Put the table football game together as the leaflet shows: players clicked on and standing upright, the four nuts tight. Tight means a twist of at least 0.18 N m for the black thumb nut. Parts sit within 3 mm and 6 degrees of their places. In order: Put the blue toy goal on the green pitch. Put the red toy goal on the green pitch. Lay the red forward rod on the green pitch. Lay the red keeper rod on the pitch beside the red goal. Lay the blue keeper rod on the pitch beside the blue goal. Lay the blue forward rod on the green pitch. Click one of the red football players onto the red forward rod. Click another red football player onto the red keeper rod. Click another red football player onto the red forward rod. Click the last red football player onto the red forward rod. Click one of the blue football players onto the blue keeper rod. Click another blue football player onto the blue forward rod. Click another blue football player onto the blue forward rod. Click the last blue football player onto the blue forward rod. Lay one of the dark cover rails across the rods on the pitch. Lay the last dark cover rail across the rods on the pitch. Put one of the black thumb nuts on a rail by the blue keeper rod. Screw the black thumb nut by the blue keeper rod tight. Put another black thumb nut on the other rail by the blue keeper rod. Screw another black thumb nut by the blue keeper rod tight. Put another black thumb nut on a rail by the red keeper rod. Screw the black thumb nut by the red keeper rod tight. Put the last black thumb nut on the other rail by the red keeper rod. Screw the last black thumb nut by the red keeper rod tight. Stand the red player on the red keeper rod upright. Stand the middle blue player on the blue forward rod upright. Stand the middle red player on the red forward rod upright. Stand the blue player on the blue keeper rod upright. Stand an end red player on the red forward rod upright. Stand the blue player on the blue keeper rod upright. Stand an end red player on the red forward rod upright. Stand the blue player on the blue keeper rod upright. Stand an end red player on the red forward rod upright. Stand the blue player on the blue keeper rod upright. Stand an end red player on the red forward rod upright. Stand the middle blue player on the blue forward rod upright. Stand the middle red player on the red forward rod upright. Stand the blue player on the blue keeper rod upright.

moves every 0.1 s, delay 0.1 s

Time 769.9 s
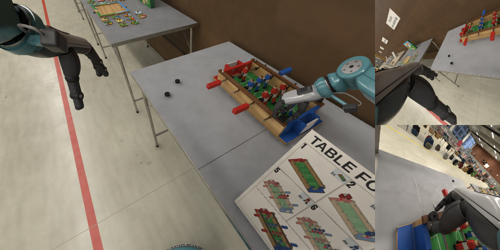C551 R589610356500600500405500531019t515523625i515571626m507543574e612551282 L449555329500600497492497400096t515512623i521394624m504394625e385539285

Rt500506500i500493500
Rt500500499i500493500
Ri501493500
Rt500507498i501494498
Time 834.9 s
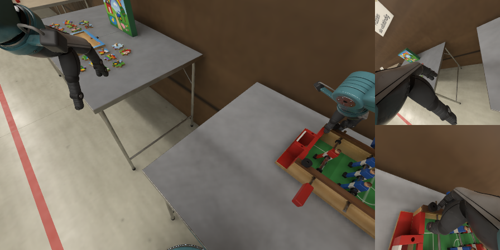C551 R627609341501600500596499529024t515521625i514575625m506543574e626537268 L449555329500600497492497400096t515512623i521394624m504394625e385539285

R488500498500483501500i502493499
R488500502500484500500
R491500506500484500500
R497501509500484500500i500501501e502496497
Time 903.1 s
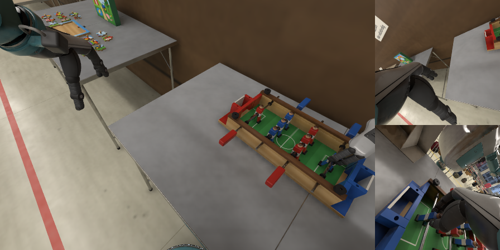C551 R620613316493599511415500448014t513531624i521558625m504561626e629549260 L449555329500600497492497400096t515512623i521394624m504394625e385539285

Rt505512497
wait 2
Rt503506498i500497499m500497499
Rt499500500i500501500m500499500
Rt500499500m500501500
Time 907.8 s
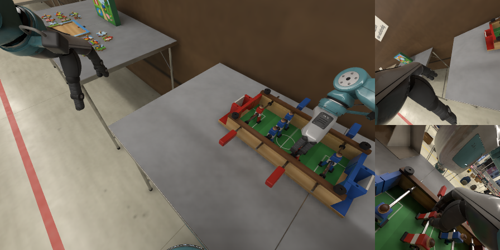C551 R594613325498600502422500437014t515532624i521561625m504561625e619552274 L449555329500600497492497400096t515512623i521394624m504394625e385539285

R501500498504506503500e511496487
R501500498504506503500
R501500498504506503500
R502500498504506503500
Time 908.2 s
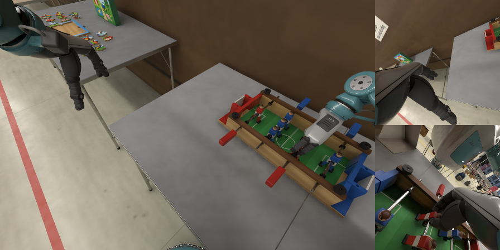C551 R594613324494599508417500444014t513532624i521560625m504562625e624551269 L449555329500600497492497400096t515512623i521394624m504394625e385539285

R501500498503505502500
hold
Rt505513497i500496499m500494498
hold
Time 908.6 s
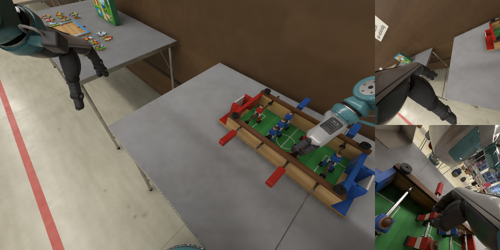C551 R594613324493599512414500448014t513532624i521560625m504562625e625551267 L449555329500600497492497400096t515512623i521394624m504394625e385539285

hold
hold
Rt503506498i500498499m500497499
Rt500499500i500499500m500499500
Ri500501500m500501500
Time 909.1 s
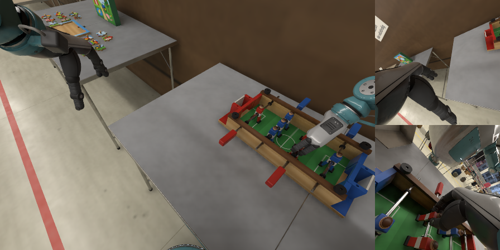C551 R594613324492599512414500448015t513531625i522560625m504562626e625551267 L449555329500600497492497400096t515512623i521394624m504394625e385539285

Rt500499500i500502500m500502500
Rt501499500i500503500m500503500
Rt501498500i500503500m500503500
Rt501493500i500508501m500507500
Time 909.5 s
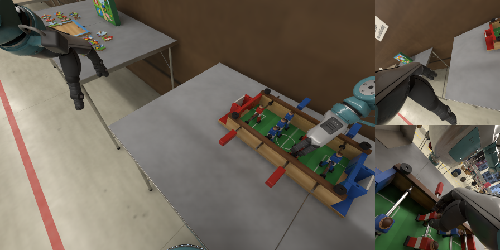C551 R594613324493599512414500448021t513528625i522564625m504566626e625551266 L449555329500600497492497400096t515512623i521394624m504394625e385539285

Rt501494500m500505500
Rt502496500
hold
hold
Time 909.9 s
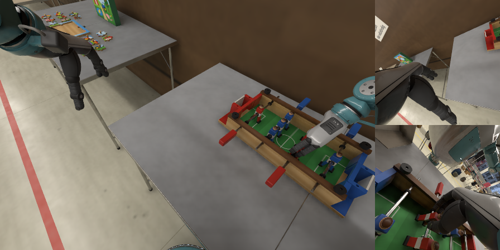C551 R594613324493599512414500449032t515523625i522570626m504570626e625551266 L449555329500600497492497400096t515512623i521394624m504394625e385539285

hold
hold
hold
hold
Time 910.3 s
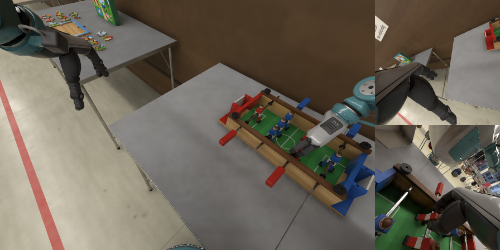C551 R595613324493599512414500449032t515523625i522570626m504570626e625551266 L449555329500600497492497400096t515512623i521394624m504394625e385539285

hold
R500493500
R500481500
R508473498500499499500
R522473494498496498500
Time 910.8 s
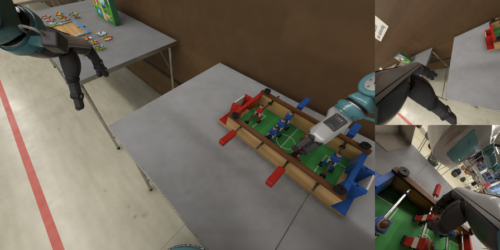C551 R596606324493599512415500448032t515523625i522570626m504570626e626548266 L449555329500600497492497400096t515512623i521394624m504394625e385539285

R536482490495493497500
R546495488493491496500
R545510488493491496500
R537520490495492496500
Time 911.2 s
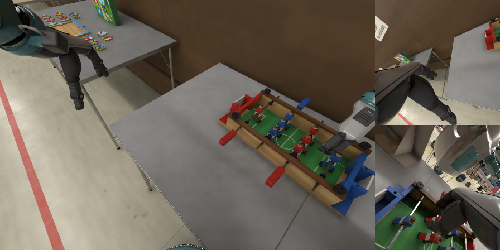C551 R613603319497600504421500439032t515523625i522570626m504570626e626546267 L449555329500600497492497400096t515512623i521394624m504394625e385539285

R524525493497494497500
R513524496498497498500
R505518499
R501508500
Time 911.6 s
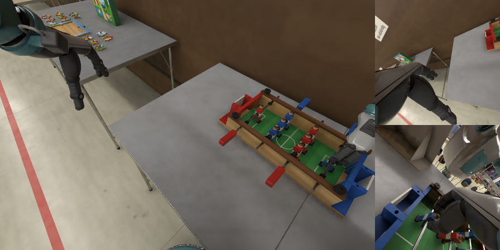C551 R620612317499600500424499435032t515523625i522570626m504570626e623550270 L449555329500600497492497400096t515512623i521394624m504394625e385539285

R500502500500500499500
hold
hold
hold
Rt500507500i499493500m500494500
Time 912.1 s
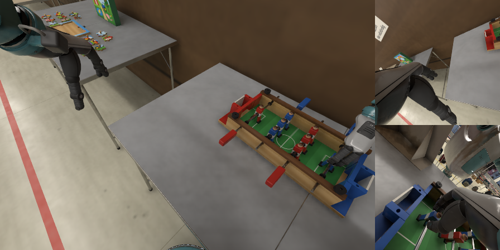C551 R620613317500600500424500435031t515524625i522569626m504570626e623550270 L449555329500600497492497400096t515512623i521394624m504394625e385539285

hold
Rt500507499i500492499m500494499
Rt500506499i500492499m500494499
Rt500505500i500496500m500494500
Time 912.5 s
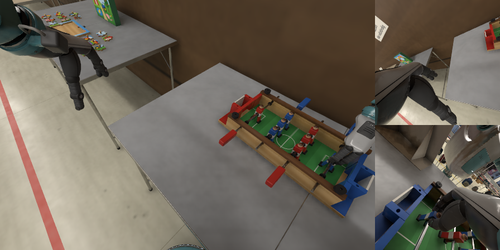C551 R620613317500600500424500435016t515531624i521561626m504562625e623550270 L449555329500600497492497400096t515512623i521394624m504394625e385539285

Rt500499500i500499500m500495500
Rt500503499i500497499m500500499
Rt501509497i500494497m500499498
Rt501513496i499492497m500498498
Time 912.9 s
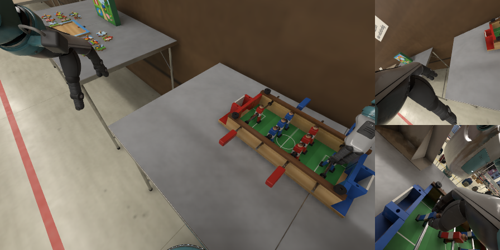C551 R620613317500600500424500435015t515531624i521560625m504561625e623550270 L449555329500600497492497400096t515512623i521394624m504394625e385539285

hold
R500500499501501500500m500497499e503496498
R500500499502505501500i500492498
R500500498502507502500
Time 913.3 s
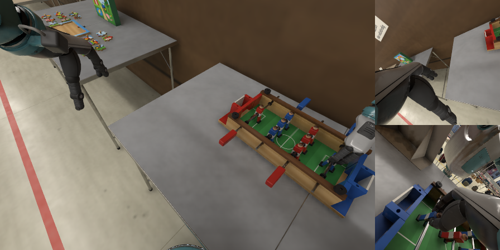C551 R620613317499600501422500437014t515532624i521560625m504561625e624549268 L449555329500600497492497400096t515512623i521394624m504394625e385539285

R500500497502508503500
R501500497503508502500
R500500498503508502500
R500500498502506501500
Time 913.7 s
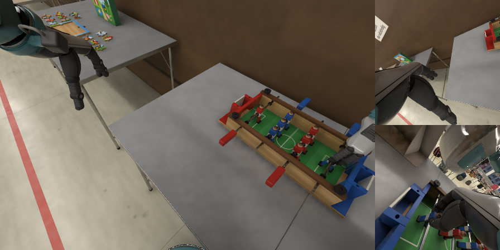C551 R620613316497600505416500446014t513531624i521559625m504562625e627549264 L449555329500600497492497400096t515512623i521394624m504394625e385539285

R500499499501503501500t504512497m500496499
hold
hold
hold
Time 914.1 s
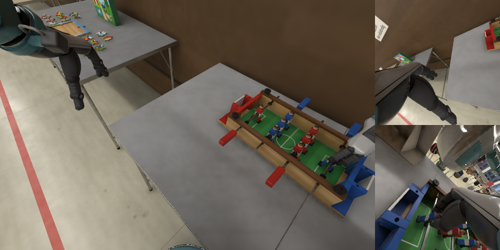C551 R620613316496600506414500448014t513531624i521559625m504562625e628549262 L449555329500600497492497400096t515512623i521394624m504394625e385539285

R500500500t506512497m500495498
hold
hold
Rt504509498i499496499m500496499
Rt501503500i500499500m500499500
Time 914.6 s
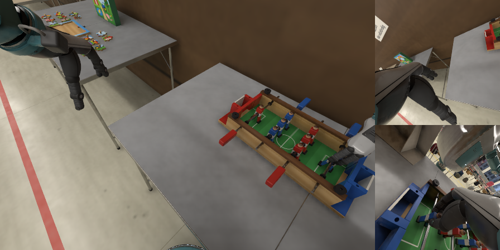C551 R620613316496600506414500448014t513531624i521559625m504562625e628549263 L449555329500600497492497400096t515512623i521394624m504394625e385539285

Rt500499500i500501500m500501500
Rt500499500i500501500m500501500
Rt501498500i500502500m500502500
Rt501498500i500502500m500503500
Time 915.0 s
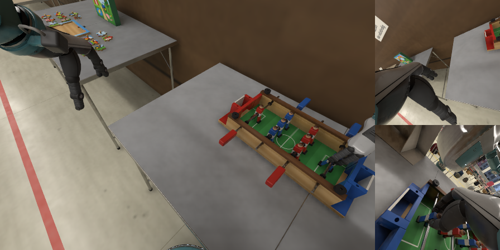C551 R620613316496600506414500448018t512529624i521560626m504564626e628549263 L449555329500600497492497400096t515512623i521394624m504394625e385539285

Rt501495500i500507500m500506500
Rt501495500i500509500
Rt501496500
Rt501498500
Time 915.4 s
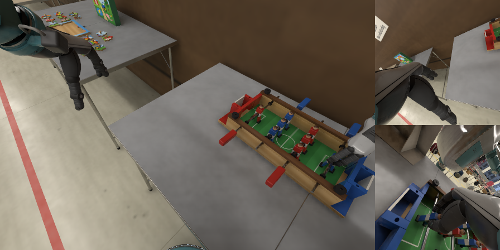C551 R620613316496600506414500448031t514524625i521569626m504570626e628549263 L449555329500600497492497400096t515512623i521394624m504394625e385539285

hold
Rt501500500
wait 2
R500498500
R500488500
